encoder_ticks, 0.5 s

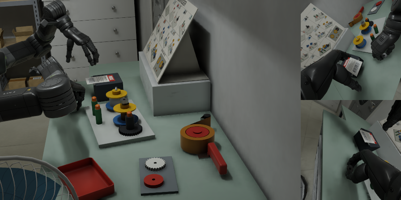R joints 112 23 -92 122 70 -63 56, 402 62 877, 0 0 -100, 63 77 0, 21, tips 14 28 124, 24 65 125, 6 64 125, -10 43 56, -22 42 50. L joints 96 54 -45 117 89 -95 26, 453 195 1020, 0 0 -100, -82 58 0, 96, tips 15 12 123, 21 -106 124, 4 -106 125, -13 -107 122, -28 -104 102. Torso joints 161. Base. Camera 442 -1449 1537, 16 90 -40, 98 -19 -4
3324,2305,1001,3433,2839,1327,2686,21,14,28,124,24,65,125,6,64,125,-10,43,56,-22,42,50,3145,2660,1541,3382,3066,965,2342,96,15,12,123,21,-106,124,4,-106,125,-13,-107,122,-28,-104,102,161,0,0,2048

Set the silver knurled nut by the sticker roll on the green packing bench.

3337,2304,1013,3428,2861,1317,2684,28,14,24,124,23,69,125,6,67,125,-10,44,55,-21,42,50,3145,2661,1541,3383,3066,965,2342,96,15,12,123,21,-106,124,4,-106,125,-13,-107,122,-28,-104,102,161,0,0,2048
